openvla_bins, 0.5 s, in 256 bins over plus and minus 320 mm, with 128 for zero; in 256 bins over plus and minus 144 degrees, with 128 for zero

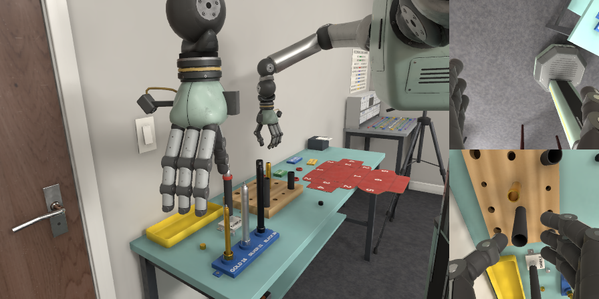R 182 -26 1250, 5 97 25, 73 13 -67, 37, tips 0 -28 145, 23 27 146, 0 26 147, -23 26 146. L -28 47 436, 4 97 26, 32 -25 91, 126, tips 0 76 145, 23 -74 147, 0 -74 147, -23 -74 147. Base. Camera 524, -4 -97 -26

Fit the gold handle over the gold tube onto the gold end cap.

132 141 142 128 124 127 75 128 128 128 128 128 128 128 128 128 128 128 128 128 128 128 128 128 128 255 128 128 128 128 128 128 128 128 128 128 128 128 128 128 128
